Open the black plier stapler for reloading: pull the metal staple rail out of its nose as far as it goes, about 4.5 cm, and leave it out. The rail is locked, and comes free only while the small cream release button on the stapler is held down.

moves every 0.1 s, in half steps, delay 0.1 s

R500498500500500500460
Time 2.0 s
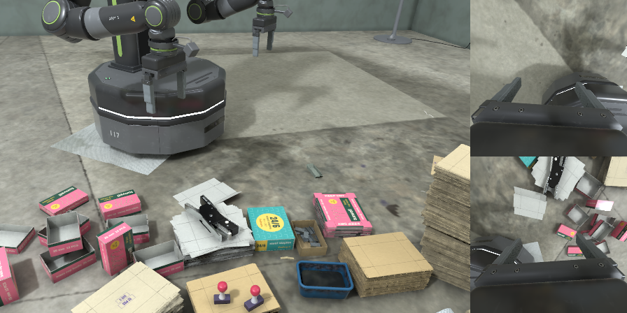C530 R464592472500600500449500414110e397548500 L534592609500600500449500414110e473561640

R510500487498502498460 L506500513
R527502468495506493460 L517498531
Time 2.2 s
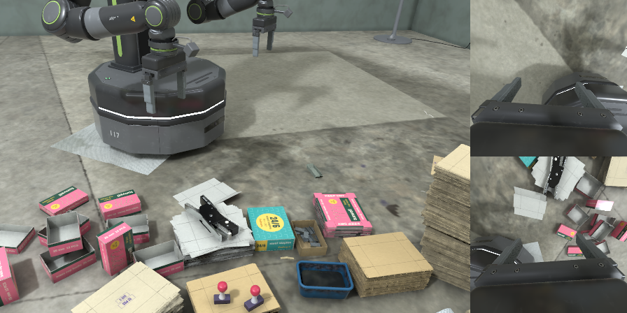C530 R464592472500600500449500414110e397548500 L535592609500600500449500414110e473561640

R547502449491510490500 L528500549
R562504433488512486460 L535500558
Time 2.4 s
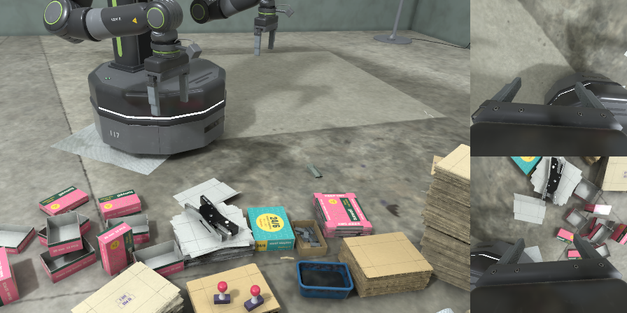C530 R469593465504600497446500416084e402548497 L538592615500600500449500414110e479560650

R571506424486514484460 L537500561
R572506419486514484463 L533498558
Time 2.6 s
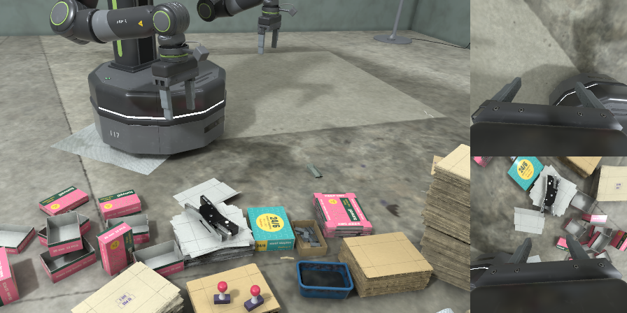C530 R477594457510599492441499419056e407547494 L542592622500600500449500414110e485559661

R572504419486514484500 L528498549
R570504418486514484500 L522500540
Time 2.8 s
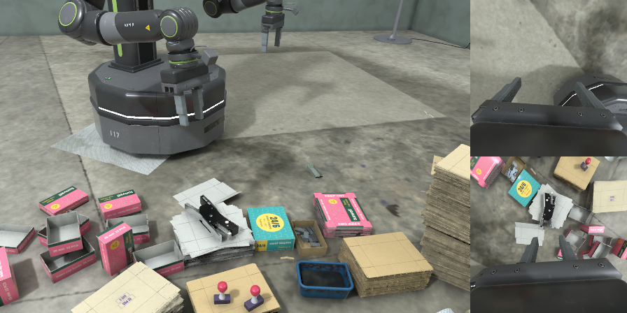C530 R485594448515598487437499422033e414547491 L545592628500600500449500414110e489556670

R565504425486514484500 L514500525
R557502434488512486500
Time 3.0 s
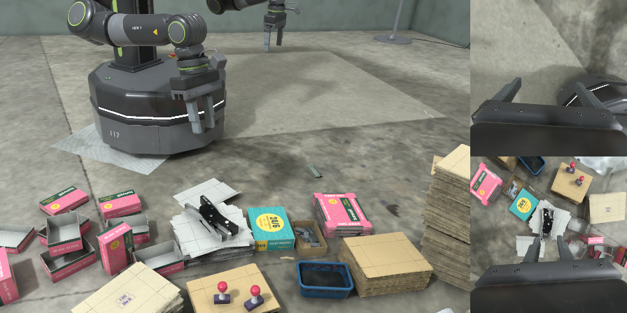C530 R493595440520596482433500426033e420546489 L547592631500600500449500414110e491554674

R547502445490510488500 L500498502
R537502457491508490500
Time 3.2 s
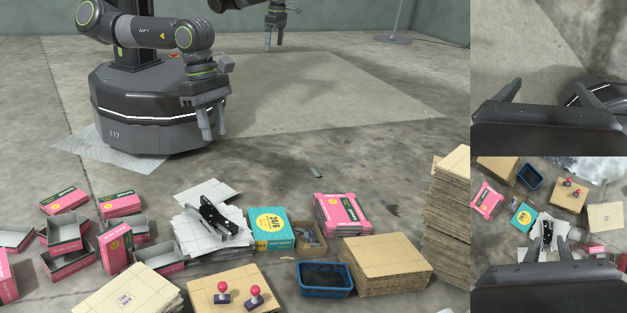C530 R498596433523595477430500428033e425545487 L547592631500600500449500414110e491554674

R525500474
R510498489496502497500
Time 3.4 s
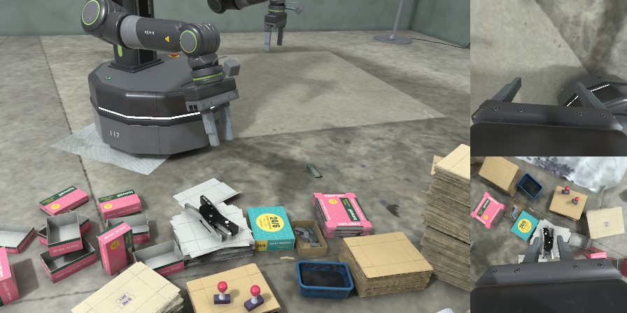C530 R501596430525594475429500430033e427544487 L547592631500600500449500414110e491554674

hold
hold
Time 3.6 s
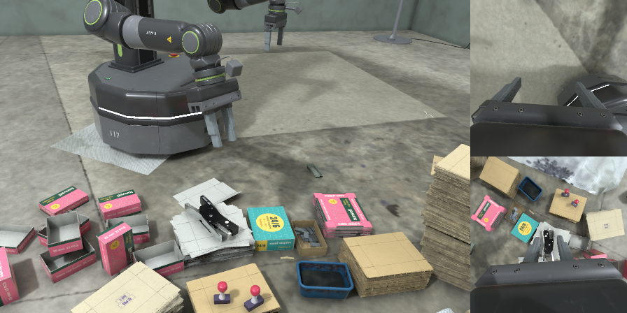C530 R501596430525593474429500430033e428544486 L547592631500600500449500414110e491554674

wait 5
L500500500
R500504500e502506498 L500506500e502506500
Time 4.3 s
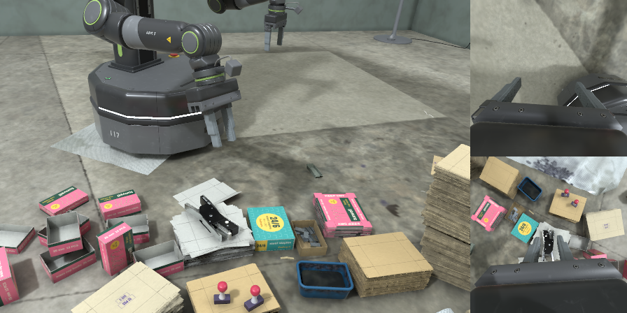C530 R501596430525593474429500430033e428544486 L547592631500600500449500414110e491554674

R500514500e502516498 L500516500e502516500
R500524502e500528500 L500526502e502528500
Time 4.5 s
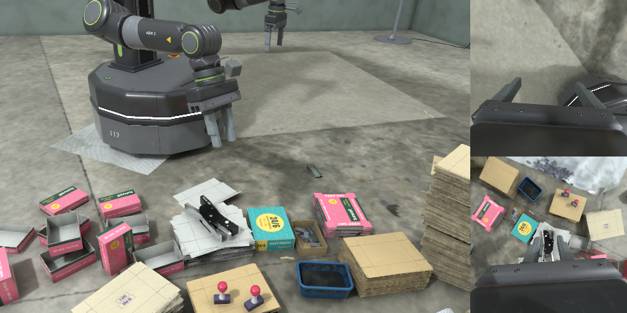C530 R501596430525593474429500430033e428545486 L547592631500600500449500414110e491554674

R500534502e500536500 L500536502e500536500
R498544500e502540500 L500544500e498542498
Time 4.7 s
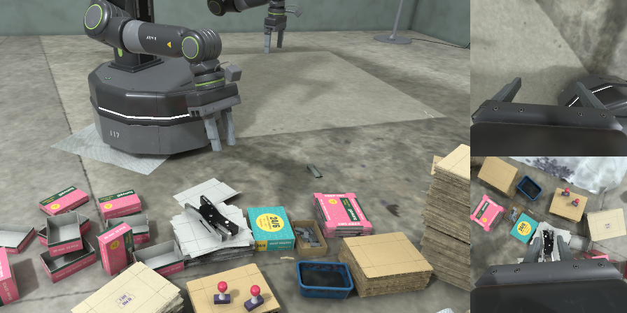C530 R501600430525593474429500430033e428550487 L547596631500600500449500414110e491559674

R498548500e504542501 L500550500e497544495
R500546500e504542501 L500548500e496542497
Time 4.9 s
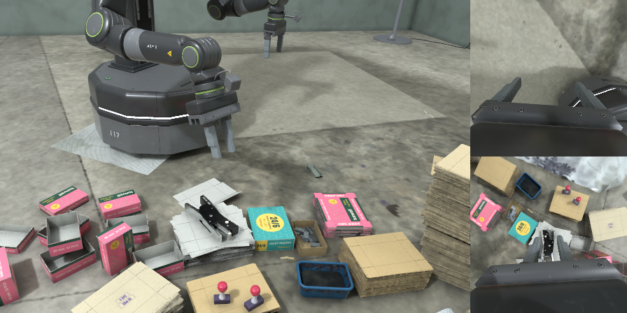C530 R501604430525593474429500430033e428552487 L547600631500600500449500414110e491562674

R500540500e502540500 L498542500e498540500
R500538500e502540500 L498538500e500540500
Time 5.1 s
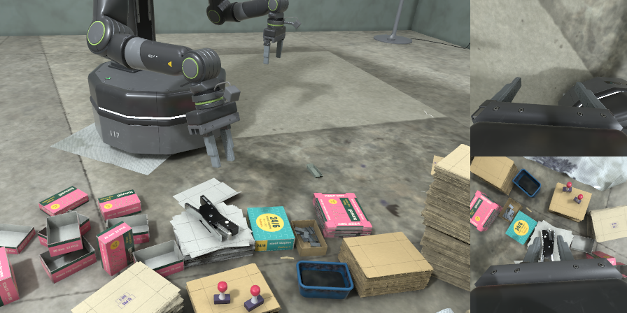C530 R501610430525593474429500430033e428557487 L547606631500600500449500414110e490566674

R500536500e502540498 L500536500e502540500
R500536502e502540498 L500538500e502540500
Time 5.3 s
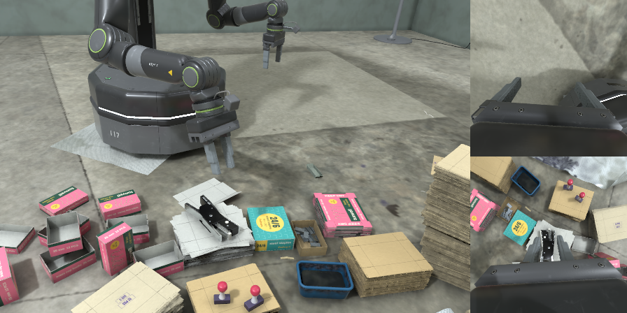C530 R501616430525593474429500430033e429563487 L547612631500600500449500414110e490573674

R500538500e502540500 L500540502e500540500
R500538500e500540500 L500538502e502540500
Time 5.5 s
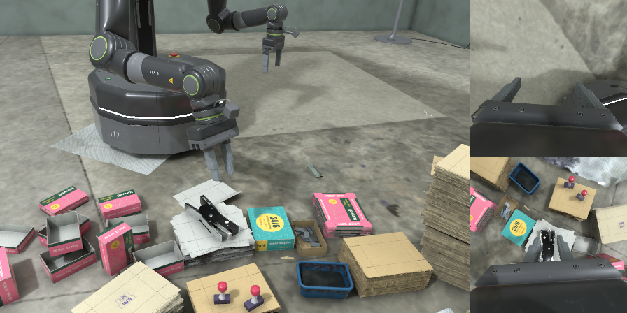C530 R501619430525593474429500430033e429566487 L547615631500600500449500414110e490575674

R500538500e500540500 L500538500e502540500
R500538500e500540500 L500540500e500540498
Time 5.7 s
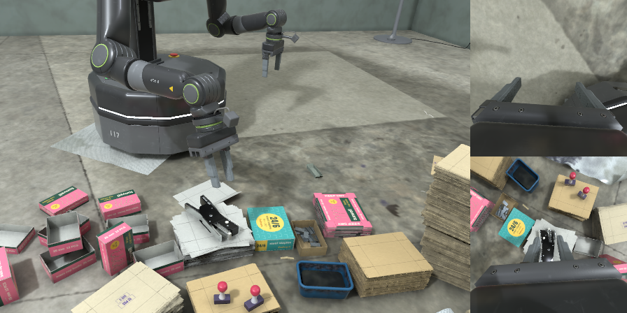C530 R501624430525593474429500430033e429572487 L547620631500600500449500414110e490582674

R498536500e500540498 L500538500e502540500
R500536502e500540500 L500538500e502540500
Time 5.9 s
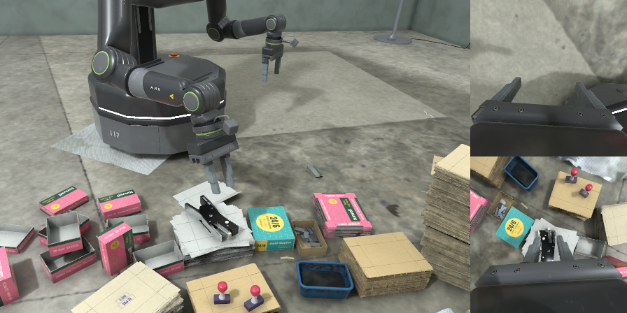C530 R501628430525593474429500430033e429575487 L547624631500600500449500414110e490584674

R500538502e500540500 L500538500e502540500
R500538500e502540500 L500538500e500540500
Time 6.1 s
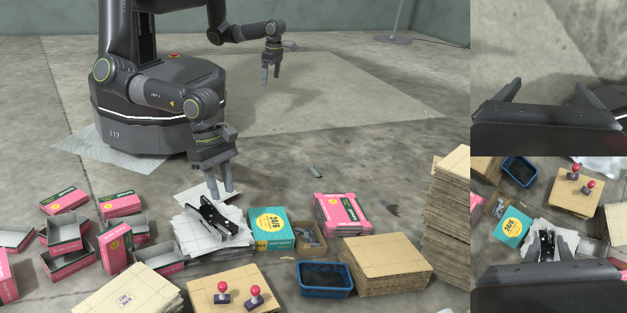C530 R501632430525593474429500430033e428579487 L547628631500600500449500414110e490589674

R500538500e502540498 L500540500e500540500
R500538500e502540500 L500540500e500540500
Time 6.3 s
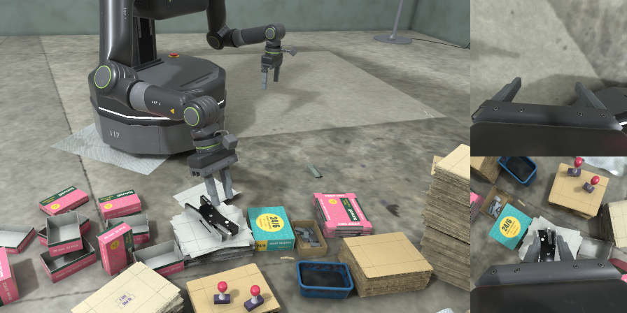C530 R501637430525593474429500430033e428584487 L547633631500600500449500414110e490593674

R500536500e500540500 L500538500e500540500
R500530500e498538498 L500530500e504540503
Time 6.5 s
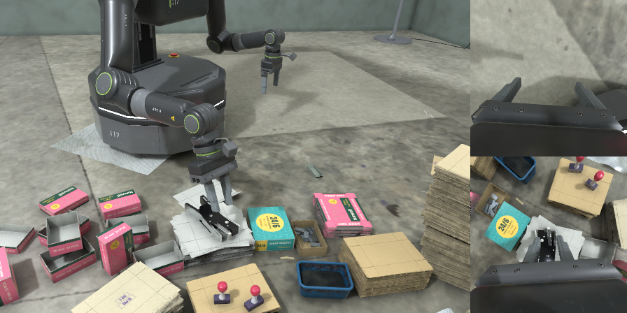C530 R501641430525593474429500430033e429588487 L547637631500600500449500414110e490598674

R500520500e499532496 L500520500e508532503
L500510500e504516503
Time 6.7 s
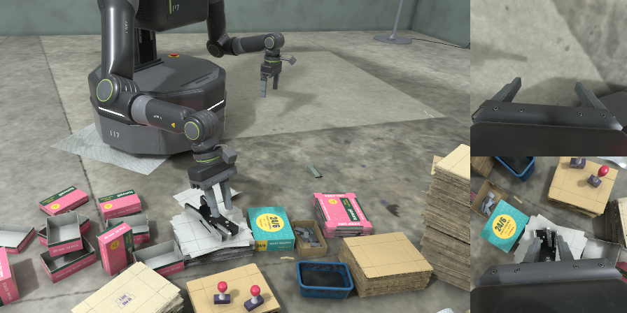C530 R501645430525593474429500430033e428592487 L547641631500600500449500414110e491602674

hold
hold
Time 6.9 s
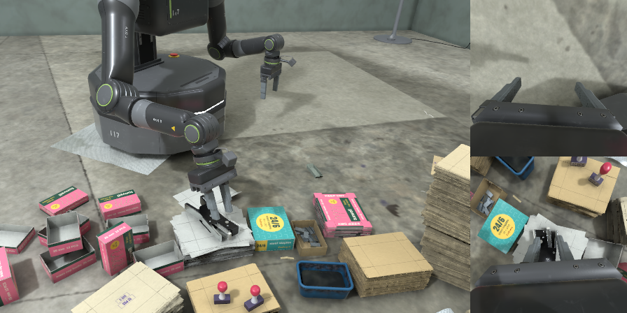C530 R501646430525593474429500430033e428595486 L547642631500600500449500414110e491604674

hold
hold
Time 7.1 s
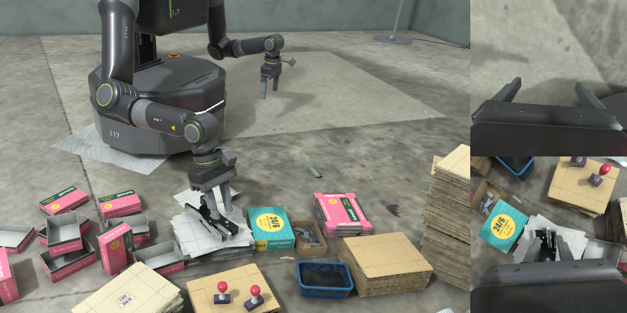C530 R501646430525593474429500430033e428594486 L547642631500600500449500414110e491604674

R500518500
R500536500
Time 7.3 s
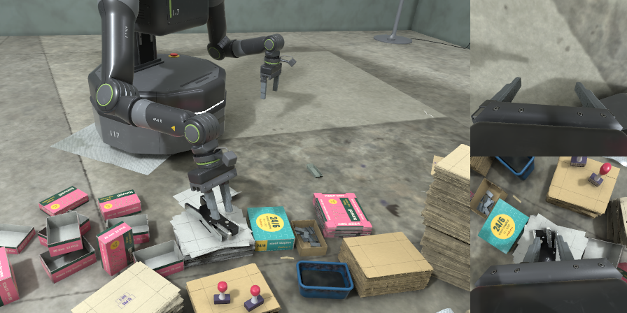C530 R501647430525593474429500430033e429595487 L547642631500600500449500414110e491604674

R500538498
R502532498
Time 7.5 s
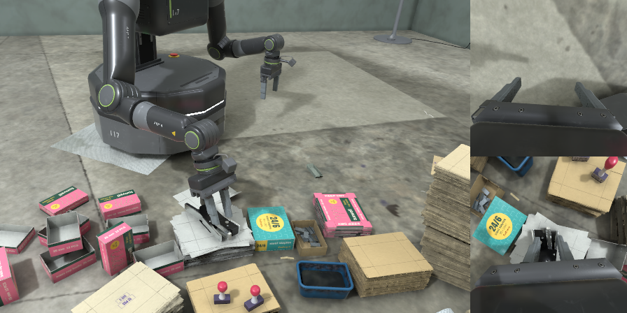C530 R501652430525593474429500430033e430595488 L547642631500600500449500414110e491604674

R502524500
R500518502
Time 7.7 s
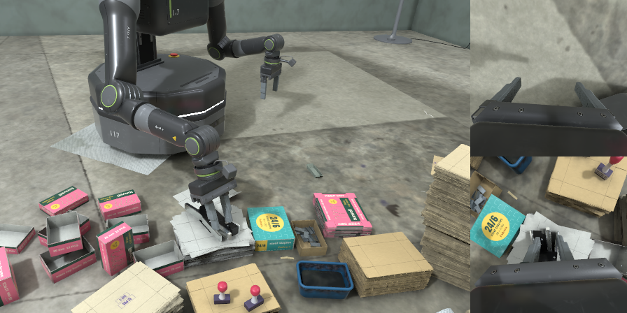C530 R502655429525593474429500430033e431596488 L547642631500600500449500414110e491604674

R498514502
R498514502502500500500
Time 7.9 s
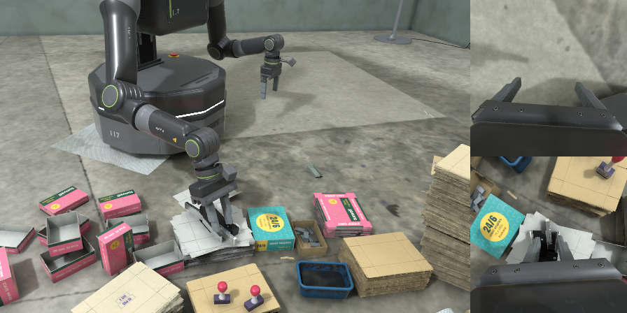C530 R502655429526593474429500430033e431596488 L547642631500600500449500414110e491604674

R498514502
hold
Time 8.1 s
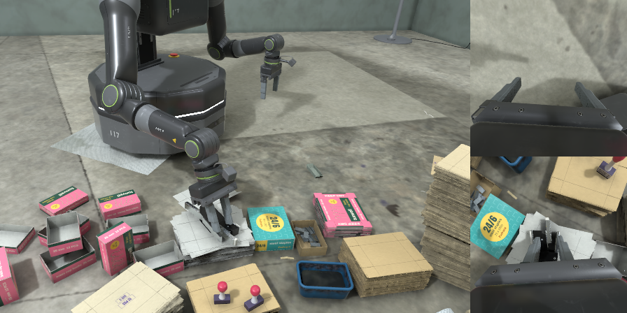C530 R502655429526593475429501430033e431595488 L547642631500600500449500414110e491604674

hold
R498498500
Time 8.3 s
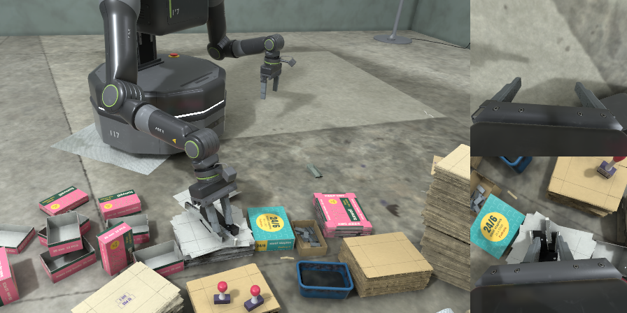C530 R502655429526593475429501430033e431595488 L547642631500600500449500414110e491604674

R501484496
R510480487
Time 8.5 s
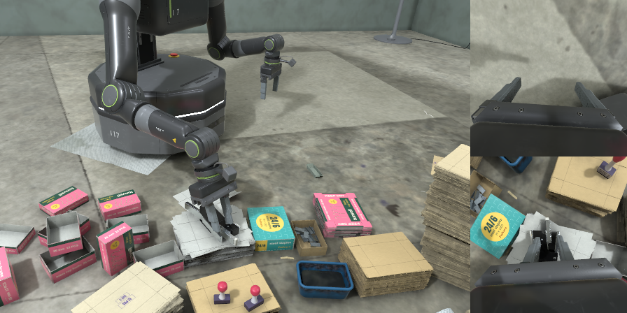C530 R502654429525593475429501430033e431595488 L547642631500600500449500414110e491604674

R520482477498498500500
R525490472
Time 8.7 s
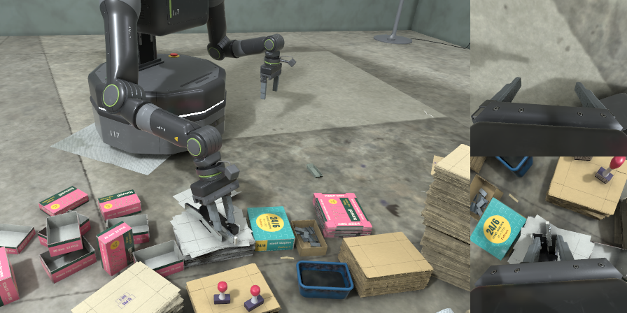C530 R504652427526593475429500429033e434594486 L547642631500600500449500414110e491604674

R527500470500498500500
R522514479
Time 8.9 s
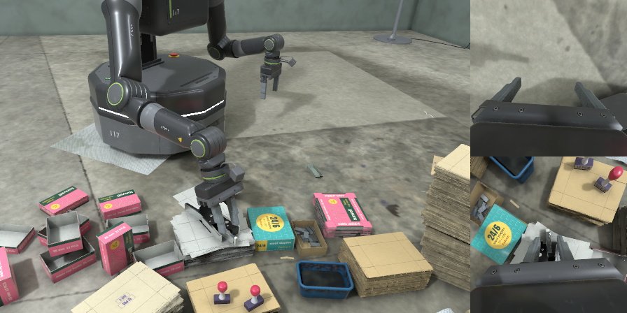C530 R507653423526593475430500429033e438591484 L547642631500600500449500414110e491604674

R512524490
R503528496
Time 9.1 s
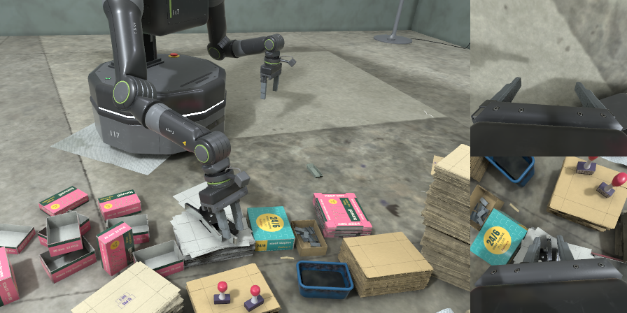C530 R509655422526593475430501429033e442590484 L547642631500600500449500414110e491604674

R498526500500498500467
R500518502
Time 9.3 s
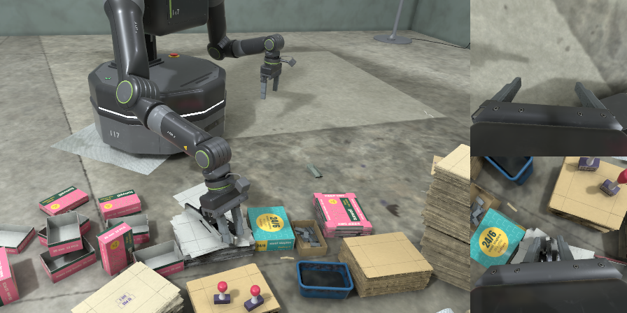C530 R509659422526594476430501428033e443590484 L547642631500600500449500414110e491604674

R500508500
hold
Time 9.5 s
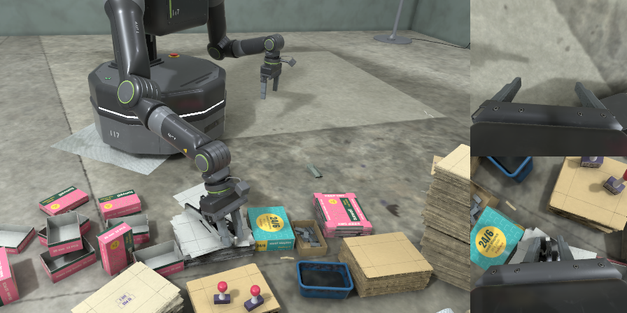C530 R509660422526593476431501428025e443590484 L547642631500600500449500414110e491604674

hold
hold
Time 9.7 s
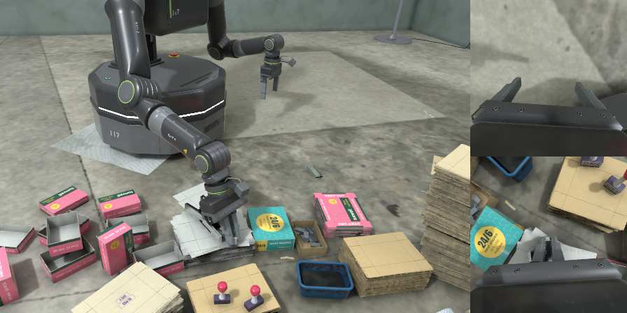C530 R509660422526593476431501428009e443590484 L547642631500600500449500414110e491604674

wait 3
R502502500
R502504498
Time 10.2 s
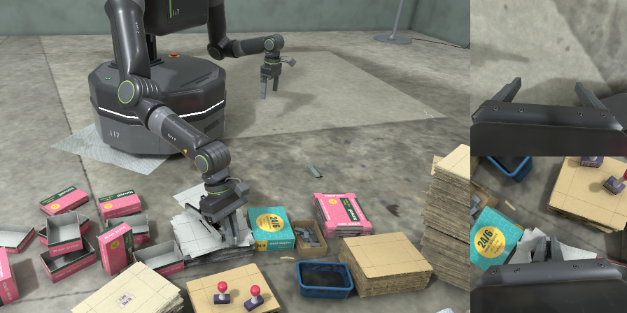C530 R509660422526593476431501428009e443590484 L547642631500600500449500414110e491604674

R507504493
R512504488
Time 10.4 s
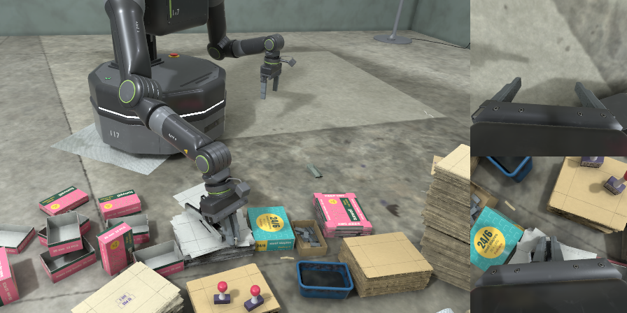C530 R509660421526594476431500428009e444590484 L547642631500600500449500414110e491604674

R514502486
R514502488
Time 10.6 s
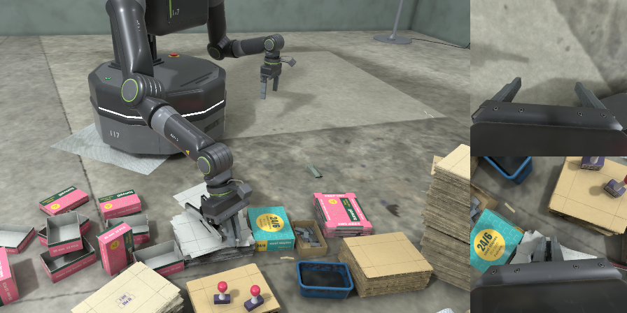C530 R511660420525594476431500428009e448587482 L547642631500600500449500414110e491604674

R514502488
R512500490
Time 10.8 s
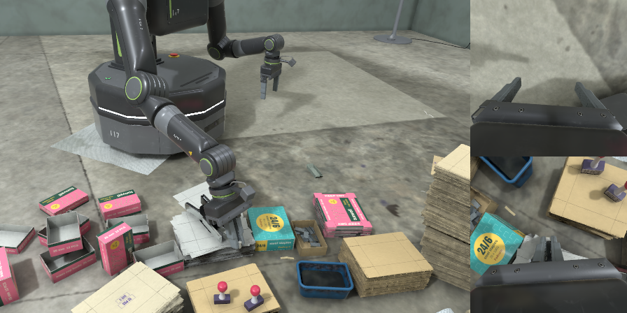C530 R512660419525594476431500428009e450586482 L547642631500600500449500414110e491604674

R507500493
hold
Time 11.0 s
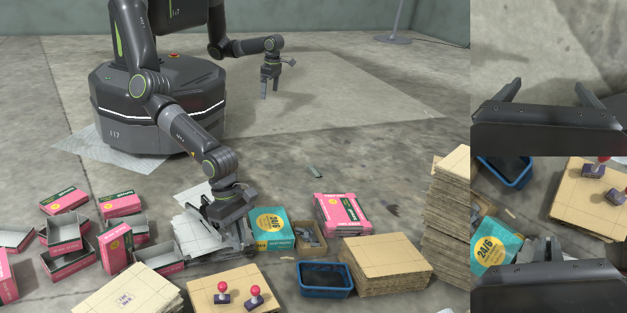C530 R513661417525594476431500428009e452585481 L547642631500600500449500414110e491604674

hold
R500500500498502498515
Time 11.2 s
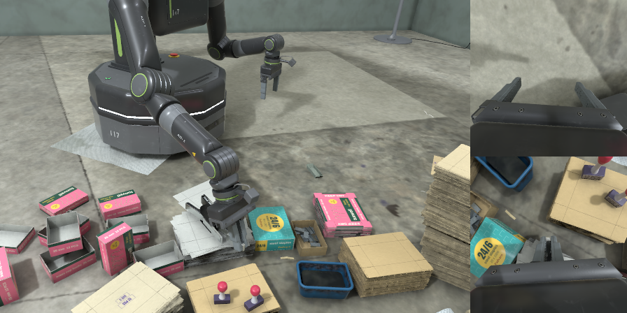C530 R513661417525594476431500428009e453584481 L547642631500600500449500414110e491604674

hold
hold
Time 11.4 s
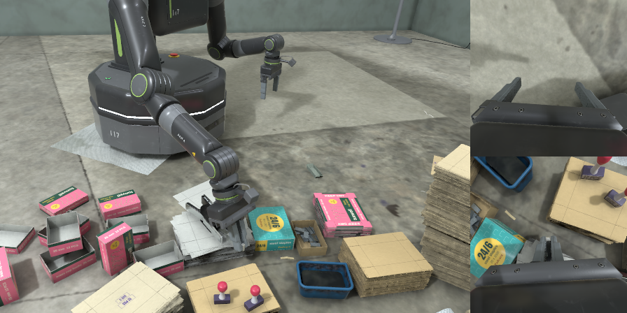C530 R513661417526594475430500428009e453584481 L547642631500600500449500414110e491604674

hold
hold
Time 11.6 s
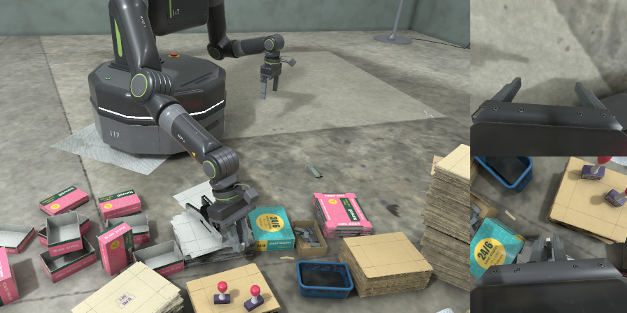C530 R513661417526593475430500428023e453584481 L547642631500600500449500414110e491604674

R500496500
R500494500500500500520
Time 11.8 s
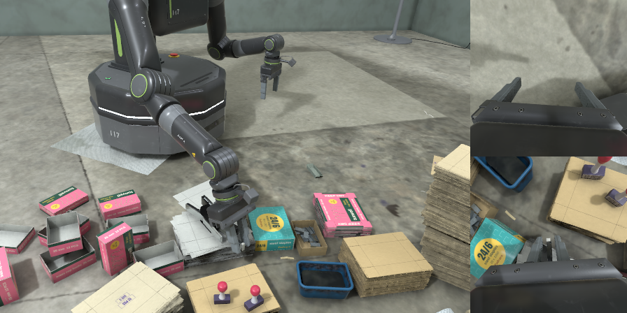C530 R513661417526593475430501429024e453584481 L547642631500600500449500414110e491604674

R500476500
R500456500
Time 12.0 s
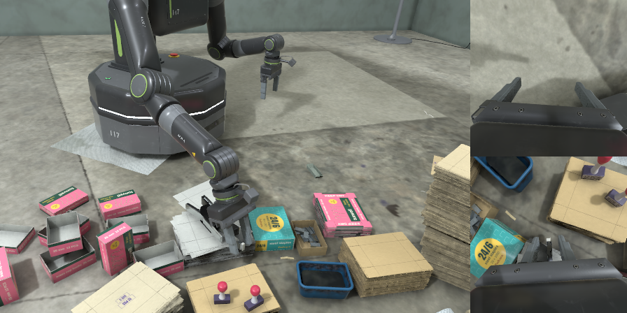C530 R514659417526593475430501428044e452585481 L547642631500600500449500414110e491604674

R495438503
R493430507
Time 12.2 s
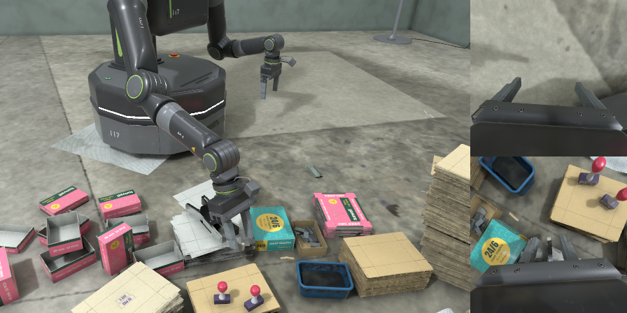C530 R513653417526593475430500429044e448586481 L547642631500600500449500414110e491604674

R488428510
R483436517
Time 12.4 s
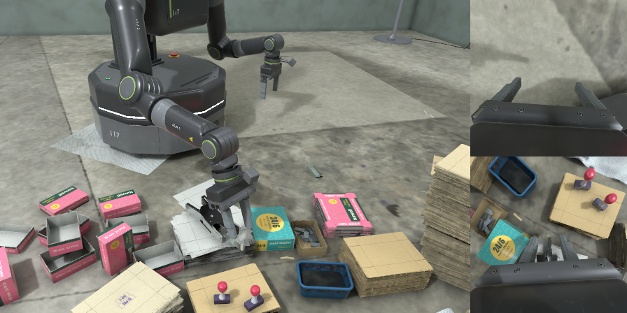C530 R512645419526593475430500429044e443587480 L547642631500600500449500414110e491604674

R481446517
R488458514
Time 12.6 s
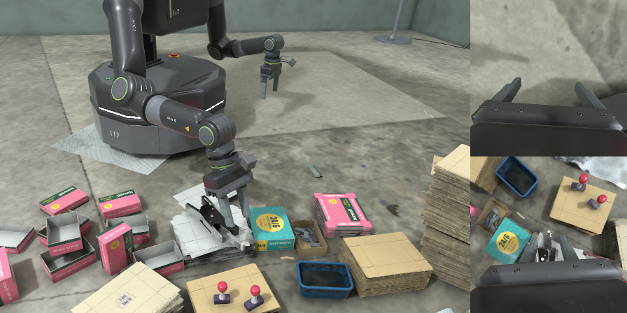C530 R510639420526593475430500429044e439588480 L547642631500600500449500414110e491604674

R493476507
R497494504
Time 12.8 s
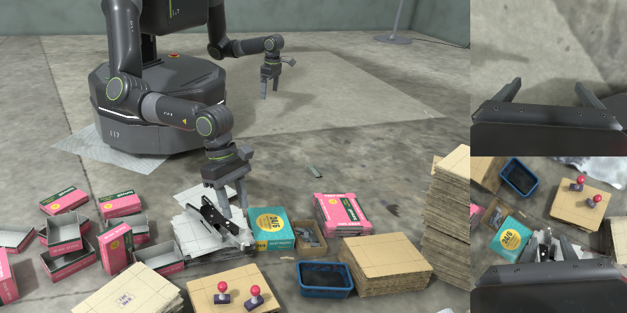C530 R509636421526593475430500429044e437588479 L547642631500600500449500414110e491604674

R500500502
hold
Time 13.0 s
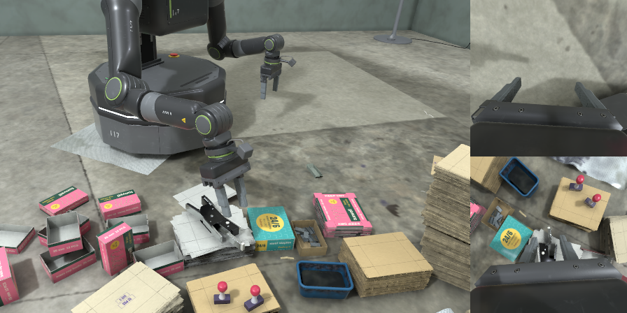C530 R509636422526593475430501429044e437588479 L547642631500600500449500414110e491604674

hold
hold
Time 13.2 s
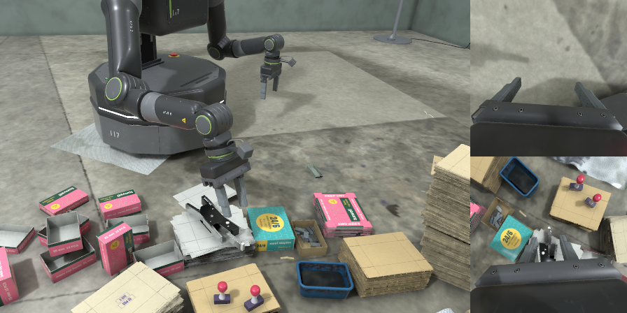C530 R509636422526593475430501429044e437588479 L547642631500600500449500414110e491604674

hold
hold
